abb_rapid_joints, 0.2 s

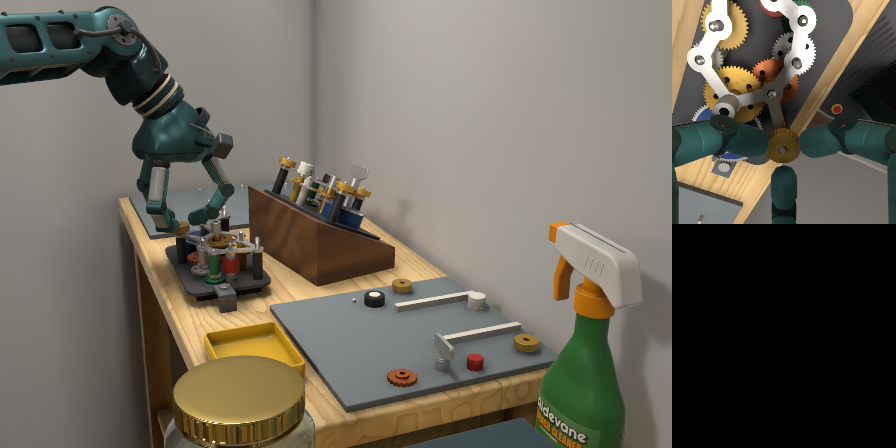R joints -56 -14 103 -27 -59 -136, 266 199 66, 0 0 -100, -94 -33 1, 24, tips 0 -21 136, 18 10 136, -18 10 136. Torso joints 840. Base. Camera 457 -701 379, 1 95 -32, 100 -1 1
MoveAbsJ [-55.8,-13.8,103.2,-26.6,-58.8,-135.7], vmax, fine, tool0;
g_MoveTo 24.3;
Set_thumb [0.0,-20.7,135.8];
Set_index [17.6,10.2,136.0];
Set_middle [-17.6,10.2,136.0];
Set_torso [840.3];
Set_base [0.0,0.0,0.0];

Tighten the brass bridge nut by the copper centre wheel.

MoveAbsJ [-50.0,-15.5,104.5,-10.5,-49.9,-163.9], vmax, fine, tool0;
g_MoveTo 20.8;
Set_thumb [0.0,-16.7,136.8];
Set_index [14.6,8.2,137.0];
Set_middle [-14.6,8.2,137.0];
Set_base [0.1,0.0,0.0];
